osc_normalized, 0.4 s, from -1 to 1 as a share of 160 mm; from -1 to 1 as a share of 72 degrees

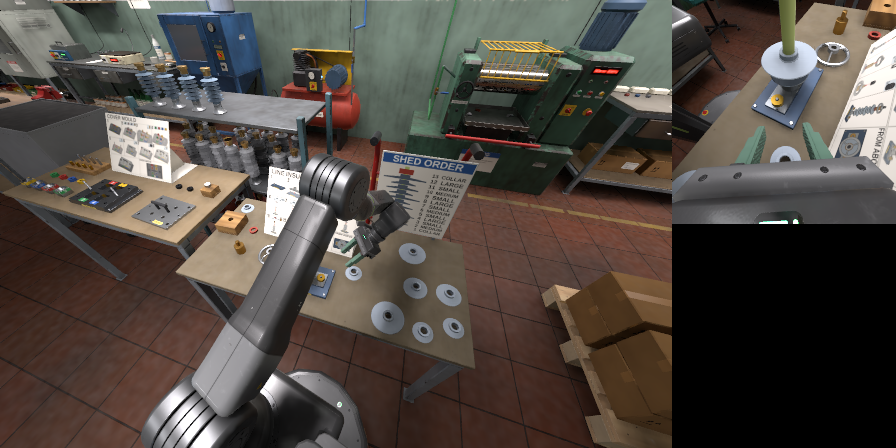R 58 -524 110, 52 48 -71, 67 -74 0, 52. Base. Head -62 45. Camera -134 -76 763, 33 -63 -71, -89 -46 0

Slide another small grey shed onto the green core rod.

[-0.132, -0.081, -0.239, 0.001, -0.001, 0.004, 0.05, 0.000, 0.000, 0.000, 0.000, 0.000]
